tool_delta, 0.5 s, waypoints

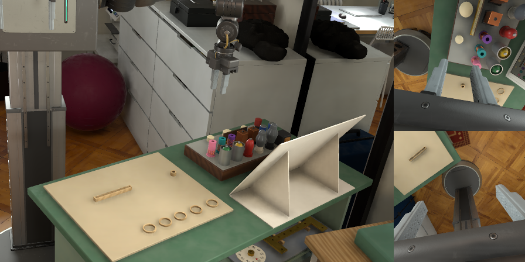R -385 416 1298, 0 100 0, -94 0 -34, 110. L 156 670 1638, 0 100 0, 64 0 -77, 37. Base. Camera 925, 6 46 89, 99 -12 0

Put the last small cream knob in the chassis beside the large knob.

R500500500 L500500499500500499500 B500500500
